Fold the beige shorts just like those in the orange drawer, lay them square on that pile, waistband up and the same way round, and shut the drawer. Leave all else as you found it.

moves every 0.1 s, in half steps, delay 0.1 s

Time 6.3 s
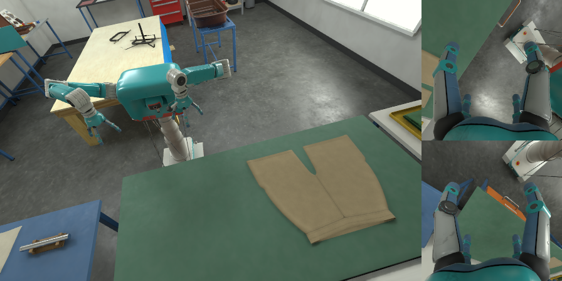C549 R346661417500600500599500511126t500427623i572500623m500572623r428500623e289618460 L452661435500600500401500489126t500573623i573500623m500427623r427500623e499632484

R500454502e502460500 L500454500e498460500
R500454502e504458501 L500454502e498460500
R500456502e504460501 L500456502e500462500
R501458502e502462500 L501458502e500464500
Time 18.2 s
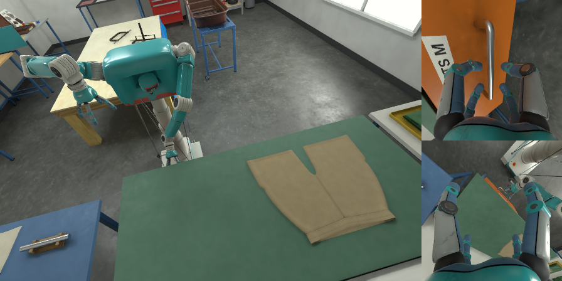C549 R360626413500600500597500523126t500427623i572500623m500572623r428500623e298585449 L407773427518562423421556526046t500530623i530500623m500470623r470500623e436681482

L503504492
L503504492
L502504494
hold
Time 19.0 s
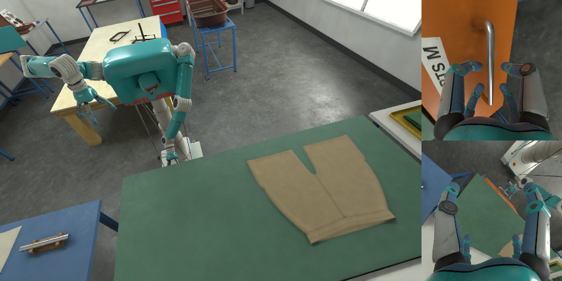C549 R360626413500600500597500523126t500427623i572500623m500572623r428500623e298585449 L408775424518562423421556526046t500530623i530500623m500470623r470500623e435683484

L501500498
hold
hold
Li499500500r501500500
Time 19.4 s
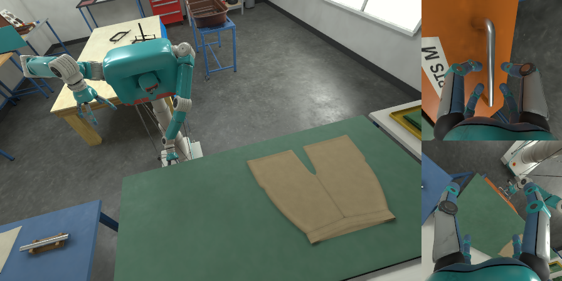C549 R360626413500600500597500523126t500427623i572500623m500572623r428500623e298585449 L408776424518562423421556526046t500530623i530500623m500470623r470500623e434683485

Lt500496500i495500500m500504500r505500500
hold
Lt500496500i495500500m500504500r505500500
Lt500496500i495500500m500504500r505500500
Lt500496500i495500500m500504500r505500500
Lt500496500i495500500m500504500r505500500
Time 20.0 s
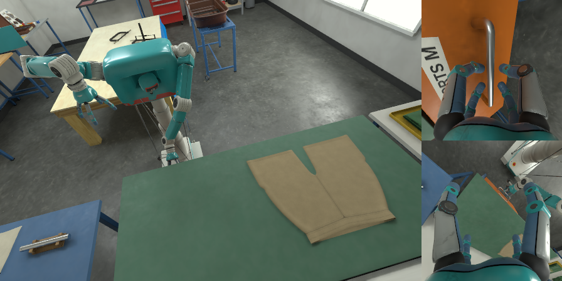C549 R360626413500600500597500523126t500427623i572500623m500572623r428500623e298585449 L408776424518562423421556526037t500525623i525500623m500474623r475500623e434683485

Lt500496500i495500500m500504500r505500500
Lt500496500i495500500m500504500r505500500
Lt500496500i495500500m500504500r506500500
Lt500496500i500500499m500504500r506500499
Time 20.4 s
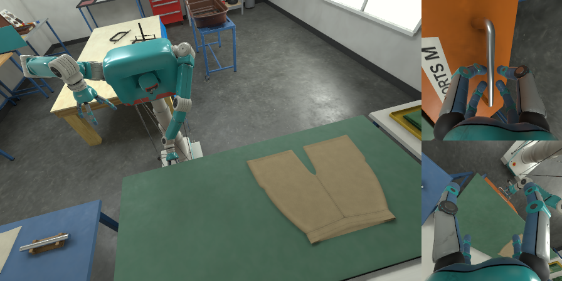C549 R360626413500600500597500523126t500427623i572500623m500572623r428500623e298585449 L408776424518562423421556526028t500520623i520500624m500479623r481500623e434683485

Lt500496500i500500499m500505500r506500499
Lt500496500m500501500r505500500
L499498502t500496500m500499500r505500500
Lt500496500r499500500
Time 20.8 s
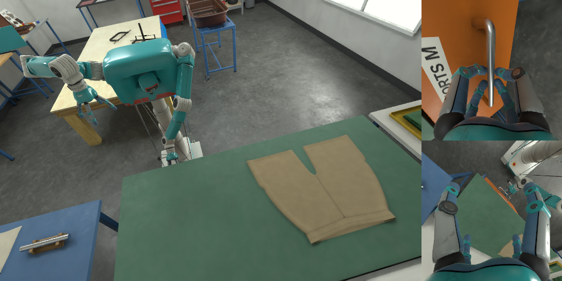C549 R360626413500600500597500523126t500427623i572500623m500572623r428500623e298585449 L408775424518562423421556526021t500516623i520500623m500481624r486500623e434683485

Lt500496500
Lt500495500
Lt500495497i491500496m500511496r511500495
Lt500487491i478500488m500524487r524500486
Lt500479484i468500478m500533477r533500476
Li469500478m500532477
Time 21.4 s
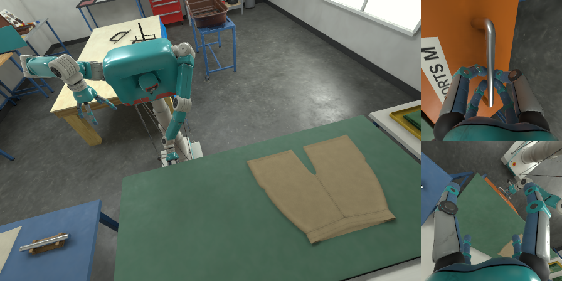C549 R360626413500600500597500523126t500427623i572500623m500572623r428500623e298585449 L408776423518562423421556526014t500510622i517500622m500483622r490500622e434683485

Li470500480m500530479
Li472500481
Lt500483488i481500486m500520485r525500479
Li482500487
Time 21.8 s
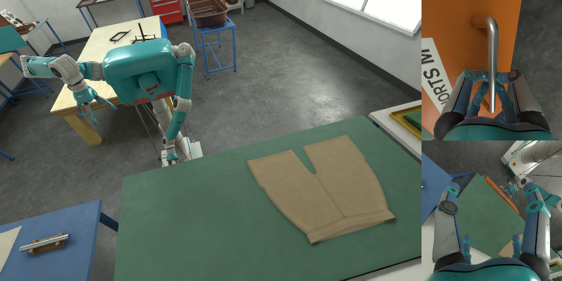C549 R360626413500600500597500523126t500427623i572500623m500572623r428500623e298585449 L408777424518562424421555527001t500507620i506500617m500493618r496500619e434684486

hold
L499486502
L497486505i482500486
L496486510
L496486514
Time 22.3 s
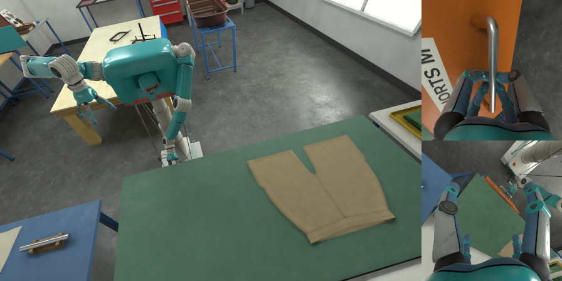C549 R360626413500600501597500523126t500427623i572500623m500572623r428500623e298585449 L408777424518562423421556526001t500507620i506500617m500493618r496500620e434684486

L494486517i481500486
L494486517
L494486517
L494486517t500482487
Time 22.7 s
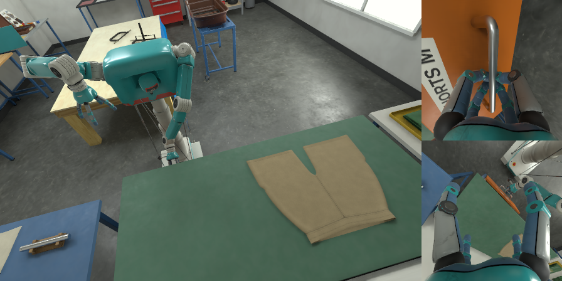C549 R360626413500600501597500523126t500427623i572500623m500572623r428500623e298585449 L408777426518562423421556526001t500508620i506500618m500493618r496500620e434684486

L494486517
L494486517
L494486517
L494486517
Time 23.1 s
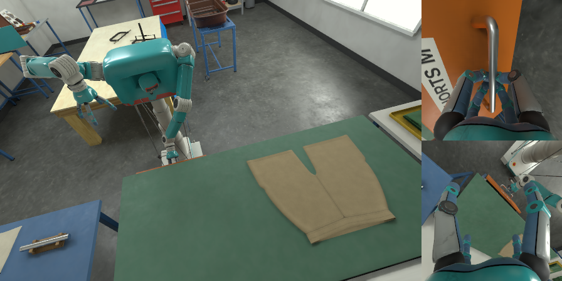C549 R360626413500600501597500523126t500427623i572500623m500572623r428500623e298585449 L407777429518561423421556526001t500507620i506500618m500493618r496500620e435684485

L494486517
L494486517
L494486517
L494486517
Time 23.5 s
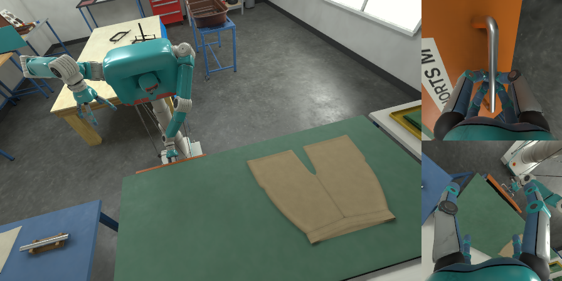C549 R360627413500600501597500523126t500427623i572500623m500572623r428500623e298585449 L407777431518561423421556526001t500507620i506500618m500493618r496500620e435684485

L494486517
L495486518
L494486520
L494486520
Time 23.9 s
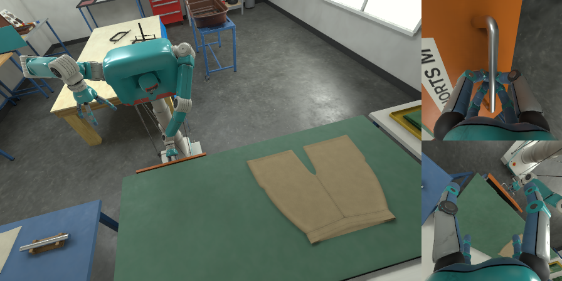C549 R360627413500600501597500523126t500427623i572500623m500572623r428500623e298585449 L406777433518561423421556526001t500507620i506500618m500493618r496500620e435684485

L494486520
L494486520
L494486517
hold
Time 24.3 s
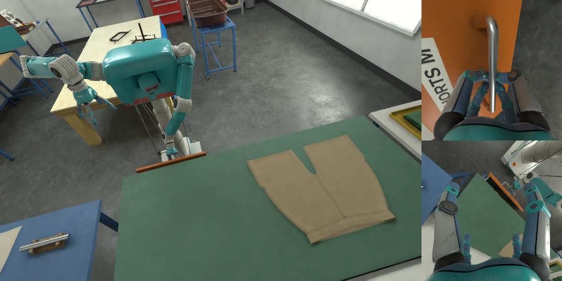C549 R360627413500600501597500523126t500427623i572500623m500572623r428500623e298585449 L405777436518561423421556526001t500508620i506500618m500493618r496500620e435684485

hold
hold
hold
hold
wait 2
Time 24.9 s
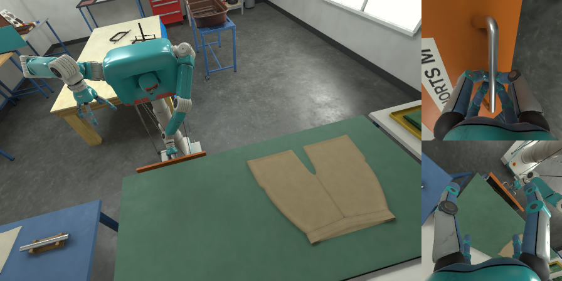C549 R360627413500600501597500523126t500427623i572500623m500572623r428500623e298585449 L405777437518561423421556526001t500507620i506500618m500493618r496500620e434684485

hold
B498500500
B497500500
L496486510m500521484 B497500500
Lr526500478 B496500500
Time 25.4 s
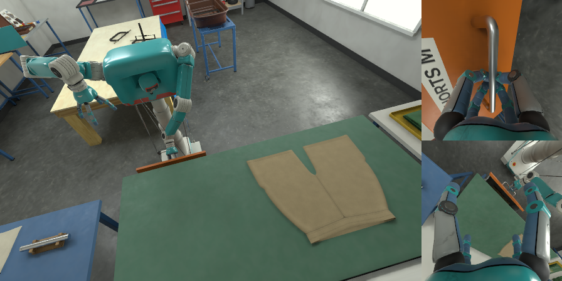C549 R360627414500600501597500523126t500427623i572500623m500572623r428500623e298585450 L405777437518561423421556526001t500508620i506500618m500493618r496500620e434684486

B495500500
Li481500485 B495500500
B494500500
B493500500
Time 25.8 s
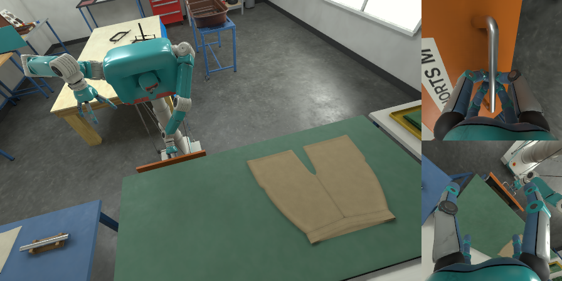C549 R360627416500600501597500523126t500427623i572500623m500572623r428500623e298585452 L405777439518561423421556526001t500508620i506500618m500493618r496500620e434684488

B492500500
B491500500
B491500500
B490500500
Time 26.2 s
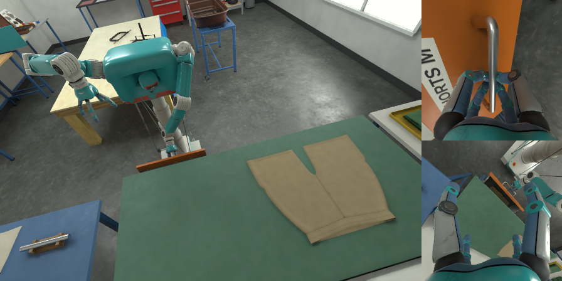C549 R359627419500600501597500523126t500427623i572500623m500572623r428500623e297585455 L404777443518561423421556526001t500508620i506500618m500493618r496500620e433684491

Lt500481487 B489500500
B489500500
B488500500
B487500500
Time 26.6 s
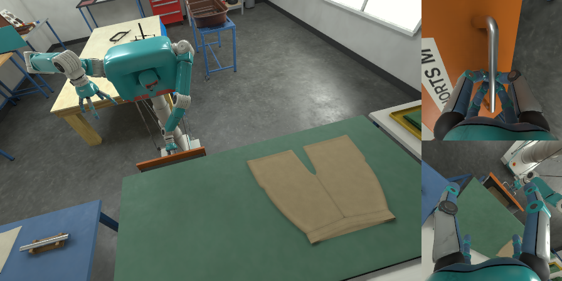C549 R358626423500600501597500523126t500427623i572500623m500572623r428500623e296585459 L403777447518561423421556526001t500507621i506500618m500493618r496500620e432684495

B487500500
B487500500
B486500500
B485500500
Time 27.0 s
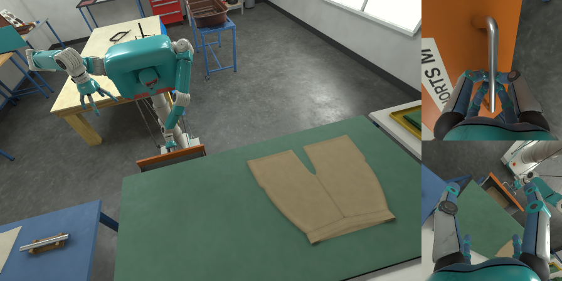C549 R357627429500600501597500523126t500427623i572500623m500572623r428500623e295585465 L402777452518561423421556526001t500507621i506500618m500493618r496500620e431684501

B485500500
B485500500
B484500500
B483500500
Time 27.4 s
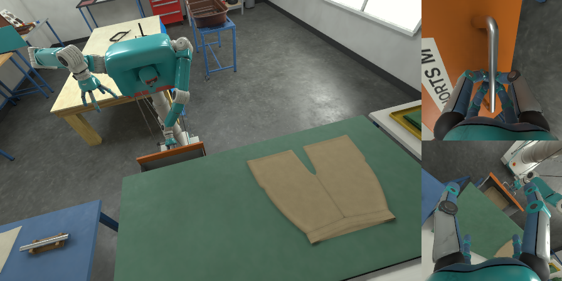C549 R355627435500600501597500523126t500427623i572500623m500572623r428500623e293585471 L400777459518561423421556526001t500507621i506500618m500493618r496500620e429684507

B483500500
B484500501
B483500501
B482500501
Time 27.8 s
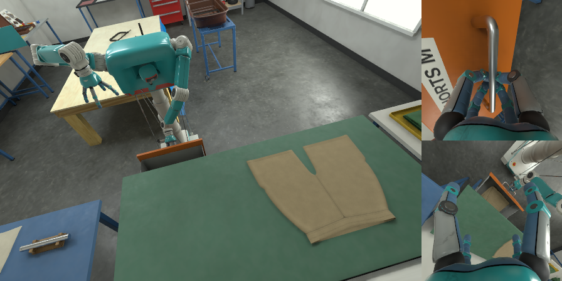C549 R354626442500600500597500523126t500427623i572500623m500572623r428500623e292585478 L399777466518561423421556526001t500507621i506500618m500493618r496500620e428684514

B483500501
B483500501
B482500501
B482500501
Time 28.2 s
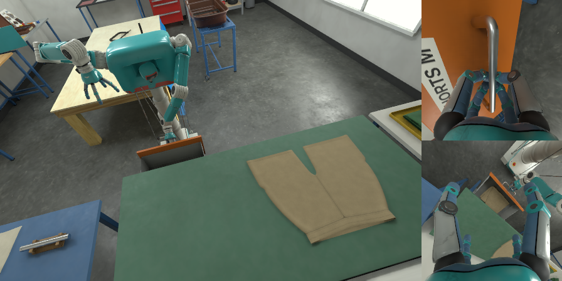C549 R352626449500600501597500523126t500427623i572500623m500572623r428500623e290585485 L397777473518561423421556526001t500507621i506500618m500493618r496500620e426684521

B482500501
B482500501
B483500501
B483500501
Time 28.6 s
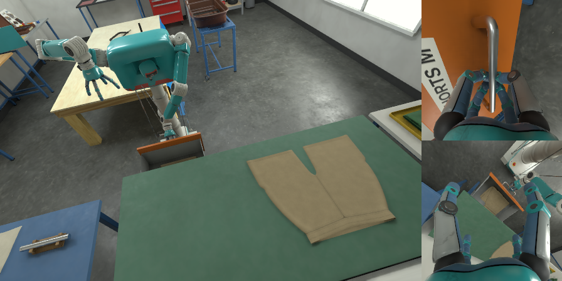C549 R350627457500600501597500523126t500427623i572500623m500572623r428500623e288585493 L395777481518561423421556526001t500507621i506500618m500493618r496500620e424684529

B482500500
B482500500
B483500500
B484500500
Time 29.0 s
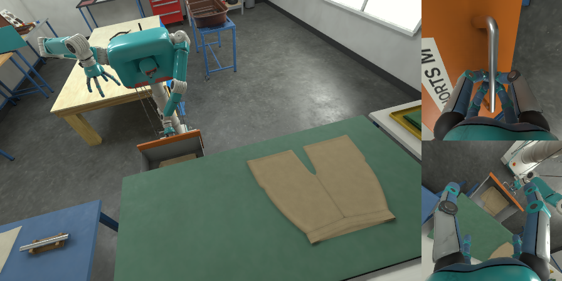C549 R349627464500600501597500523126t500427623i572500623m500572623r428500623e287585500 L394777488518561423421556526001t500507621i506500618m500493618r496500620e423684536

B484500500
B484500500
B484500500
B484500500
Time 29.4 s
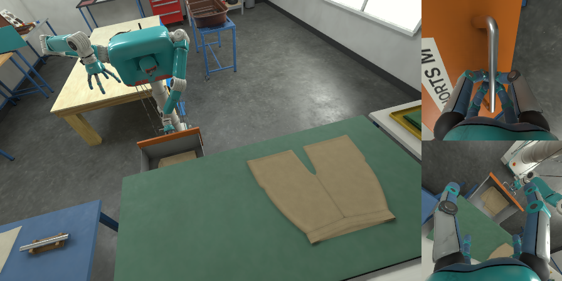C549 R347627471500600501597500523126t500427623i572500623m500572623r428500623e285585507 L392777495518561423421556526001t500507621i506500618m500493618r496500620e421684543

B485500500
B485500500
B486500500
B487500500
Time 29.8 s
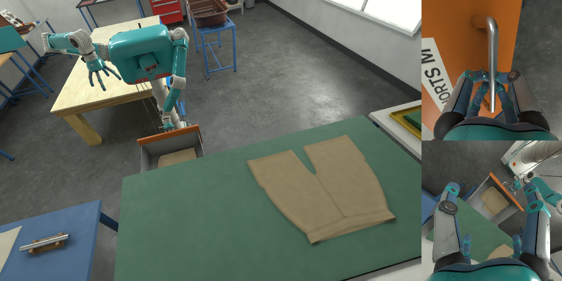C549 R346627477500600501597500523126t500427623i572500623m500572623r428500623e284585513 L391777501518561423421556526001t500507621i506500618m500493618r496500620e420684550

B487500500
B487500500
B488500500
B489500500
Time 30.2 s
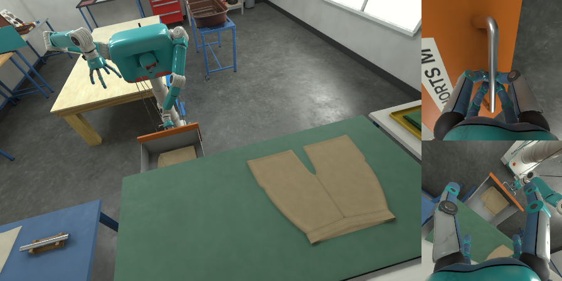C549 R344627483500600501597500523126t500427623i572500623m500572623r428500623e282585519 L389777507518561423421556526001t500507621i506500618m500493618r496500620e418684555

B489500500
B490500500
B491500500
B491500500
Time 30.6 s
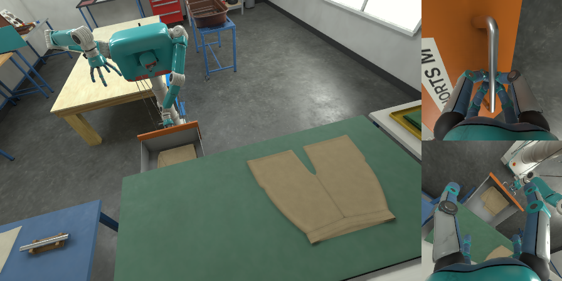C549 R343627487500600501597500523126t500427623i572500623m500572623r428500623e281585523 L388777511518561423421556526001t500507621i506500618m500493618r496500620e417684559

B492500500
B493500500
B494500500
B494500500
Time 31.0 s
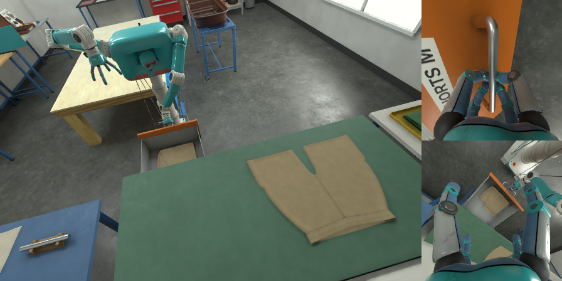C549 R343627491500600500597500523126t500427623i572500623m500572623r428500623e281585526 L387777515518561423421556526001t500507621i506500618m500493618r496500620e417684563

B495500500
B496500500
B497500501
hold
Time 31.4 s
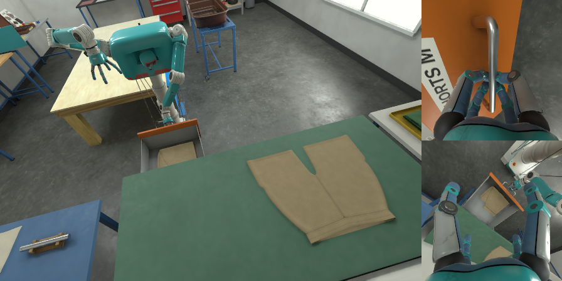C549 R342626493500600500597500523126t500427623i572500623m500572623r428500623e280585529 L387777517518561423421556526001t500507621i506500618m500493618r496500620e416684565

B499500500
hold
hold
hold
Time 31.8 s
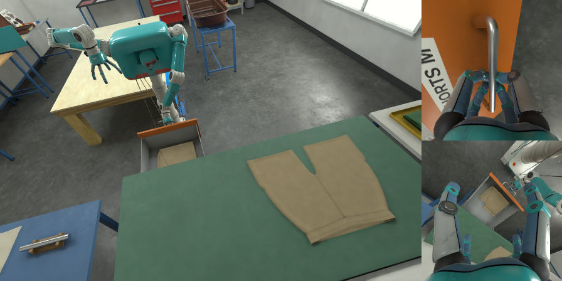C549 R342627493500600501597500523126t500427623i572500623m500572623r428500623e280585529 L387777517518561423421556526001t500507621i506500618m500493618r496500620e416684566

hold
L501496503500500500500
B499500500
Lr526500478 B497500500
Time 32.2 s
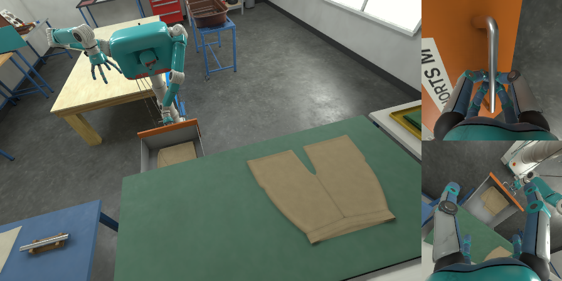C549 R342626493500600500597500523126t500427623i572500623m500572623r428500623e280585529 L387777517518561423421556526000t500507621i506500618m500493618r496500620e416684566

B496500500
Lt500505502i505500505m500496505r499500503 B495500500
B493500500
Li503500505m500498504r499500502 B492500500
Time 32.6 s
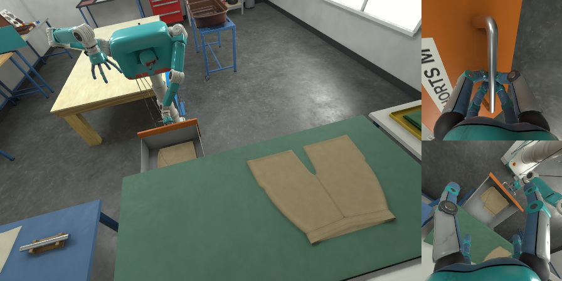C549 R342627495500600501597500523126t500427623i572500623m500572623r428500623e280585531 L387777518518561423422556526001t500508621i506500618m500493619r496500621e415684567

Li501500502r498500500 B491500500
L496500510t500491496i487500492m500513492r515500491 B490500500
Lt500483490i476500482m500525482r527500480 B490500500
Lt500478485i469500474m500531474r534500471 B490500500
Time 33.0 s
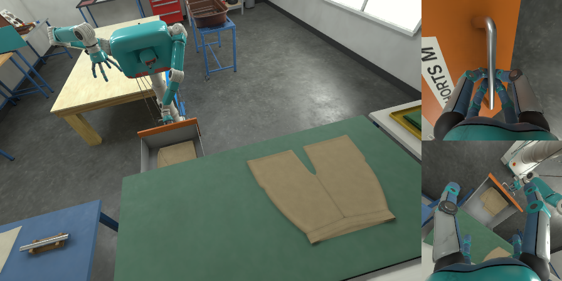C549 R341627499500600500597500523126t500427623i572500623m500572623r428500623e279585534 L386776521518561423421556526008t500511622i511500623m500490623r492500624e415683571

Li474500479m500527478r531500473 B489500500
Li475500480 B489500500
B490500500
Lt500505503i501500504m500500503r498500502 B491500500
